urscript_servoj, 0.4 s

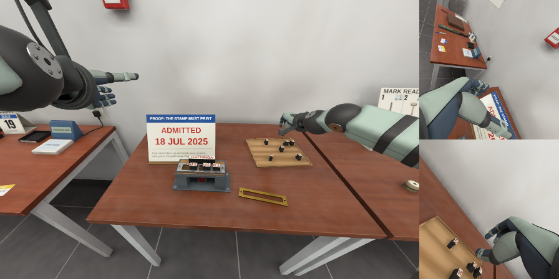R joints 150 51 34 97 41 11 -45, 613 -371 140, 37 -10 -92, 92 -11 38, 14, tips 12 21 105, 13 58 106, 6 36 62, -8 33 56. L joints 170 31 69 109 81 -6 93, 477 159 381, 86 -46 -22, -34 -84 42, 81, tips 13 10 103, 18 -89 104, 3 -89 105, -11 -90 102. Torso joints 529. Base. Camera 139 -10 476, 79 -8 -61, -10 -100 0
servoj([2.6206, 0.8938, 0.5949, 1.6993, 0.7106, 0.1999, -0.7790]) # right
rq_move(211) # right
set_thumb([0.012, 0.021, 0.105]) # right
set_index([0.013, 0.058, 0.106]) # right
set_middle([0.006, 0.036, 0.062]) # right
set_ring([-0.008, 0.033, 0.056]) # right
servoj([2.9637, 0.5418, 1.1957, 1.9034, 1.4095, -0.1064, 1.6222]) # left
rq_move(0) # left
set_thumb([0.013, 0.010, 0.103]) # left
set_index([0.018, -0.089, 0.104]) # left
set_middle([0.003, -0.089, 0.105]) # left
set_ring([-0.011, -0.090, 0.102]) # left
set_torso([0.529])
set_base([0.000, 0.000, 0.0000])

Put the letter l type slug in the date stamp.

servoj([2.3214, 0.6121, 0.4852, 1.0323, 0.7479, -0.2909, -1.0240]) # right
rq_move(212) # right
set_index([0.012, 0.058, 0.106]) # right
set_ring([-0.008, 0.034, 0.056]) # right
servoj([2.9645, 0.5415, 1.1962, 1.9031, 1.4100, -0.1073, 1.6221]) # left
